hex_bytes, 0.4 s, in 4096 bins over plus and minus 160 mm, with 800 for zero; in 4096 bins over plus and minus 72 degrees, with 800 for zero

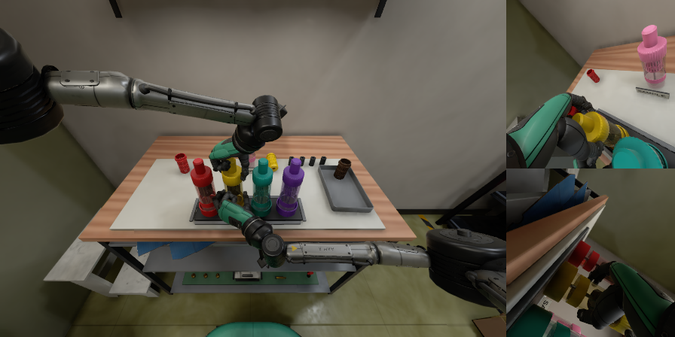R -61 423 346, -1 12 99, -100 0 -1, 50, tips 16 14 124, 24 78 125, 7 78 124, -10 42 56, -22 42 51. L -57 329 352, 0 100 1, 84 1 -54, 55, tips 15 -13 124, 25 -81 125, 7 -84 125, -10 -41 63, -22 -40 57. Base. Head 0 38. Camera 521, 0 67 74, 100 0 0

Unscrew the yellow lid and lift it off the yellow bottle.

800800800800800800A348008008008008008008008008008008008008008008007F07F580B7F3806CCC45380086C8007F47818018017B28018018008147FC80D80A800800800800800
